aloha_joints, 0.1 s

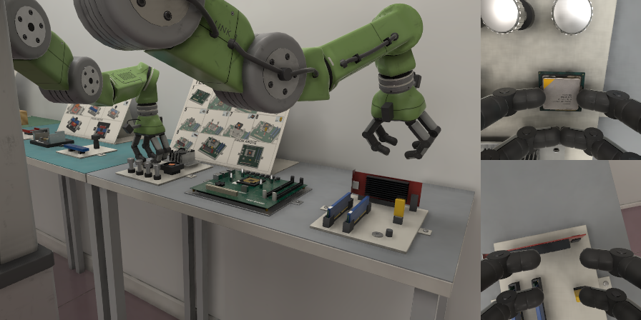R joints 17 -20 72 57 152 102 -129, 567 -335 1021, 42 -7 -91, -17 -99 0, 30, tips 18 -23 130, 18 23 131, -18 23 131, -18 -23 131. L joints 21 -6 53 49 145 112 32, 505 355 900, 7 0 -100, 0 100 0, 24, tips 18 20 131, 18 -20 131, -18 -6 131, -18 6 131. Torso joints 829. Base. Camera -232 -488 1192, 79 56 -25, 58 -82 1
[0.369, -0.113, 0.925, 0.854, 2.530, 1.952, 0.564, 0.19, 0.018, 0.020, 0.131, 0.018, -0.020, 0.131, -0.018, -0.006, 0.131, -0.018, 0.006, 0.131, 0.305, -0.343, 1.262, 0.989, 2.649, 1.775, -2.246, 0.24, 0.018, -0.023, 0.130, 0.018, 0.023, 0.131, -0.018, 0.023, 0.131, -0.018, -0.023, 0.131, 0.829, 0.000, 0.000, 0.000]

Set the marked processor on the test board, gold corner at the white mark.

[0.370, -0.115, 0.930, 0.856, 2.528, 1.957, 0.561, 0.07, 0.018, 0.016, 0.130, 0.018, -0.013, 0.128, -0.018, -0.001, 0.128, -0.018, 0.000, 0.128, 0.305, -0.343, 1.262, 0.989, 2.649, 1.776, -2.246, 0.24, 0.018, -0.023, 0.130, 0.018, 0.023, 0.131, -0.018, 0.023, 0.131, -0.018, -0.023, 0.131, 0.829, 0.000, 0.000, 0.000]
